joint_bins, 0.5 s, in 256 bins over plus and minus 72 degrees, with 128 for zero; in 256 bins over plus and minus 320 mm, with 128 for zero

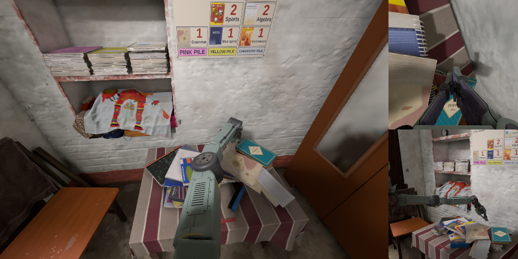R joints 2 75 69 33 -58 -58 77, 1007 -264 165, 46 -19 -86, 80 -33 50, 0. Torso joints 621. Base. Head 0 36. Camera 244 0 816, 81 0 -59, 0 -100 0

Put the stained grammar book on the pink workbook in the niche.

121 120 130 138 133 131 124 0 128 128 128 128 128 128
